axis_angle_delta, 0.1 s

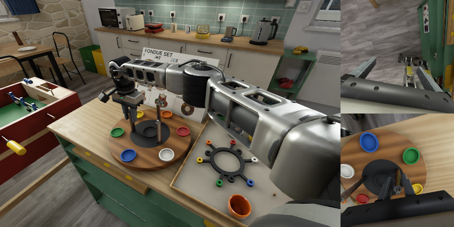R 613 -200 105, 0 0 -100, 89 45 0, 27. L 330 330 287, 0 0 -100, 0 -100 0, 110. Base. Head -34 37. Camera 112 -49 506, 66 -45 -61, -56 -83 0

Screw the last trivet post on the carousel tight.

right position: 0.1 0.0 0.0; rotation: 0.00 0.00 1.00 28.0
left position: 0.0 0.0 0.0
base: 0.0 0.0 0.0
